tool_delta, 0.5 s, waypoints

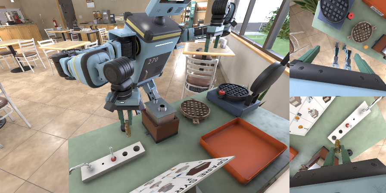R -82 353 374, 0 100 -1, -100 0 5, 21. L 403 197 838, 1 100 0, -75 1 -66, 110. Base. Camera 555, -2 54 84, 100 3 0

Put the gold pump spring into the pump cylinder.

R403394431500500500479 L500500500
